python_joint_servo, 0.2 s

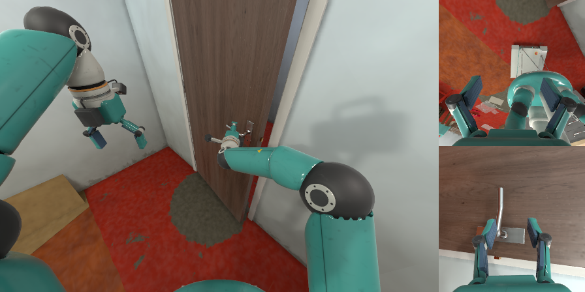R joints -26 39 96 -126 50 38, 705 -66 1065, 97 -16 -20, 19 -9 98, 54. L joints -15 17 53 -21 114 7, 438 254 1199, 0 0 -100, 0 -100 0, 96. Torso joints 467. Camera 145 0 1452, 76 0 -65, 0 -100 0
right.servo_j([-0.449, 0.682, 1.673, -2.205, 0.872, 0.663])
right.gripper.move(0.054)
left.servo_j([-0.260, 0.305, 0.920, -0.371, 1.983, 0.120])
left.gripper.move(0.096)
torso.move(0.467)

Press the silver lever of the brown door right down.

right.servo_j([-0.433, 0.823, 1.545, -2.282, 0.931, 0.635])
left.servo_j([-0.259, 0.307, 0.917, -0.370, 1.984, 0.120])
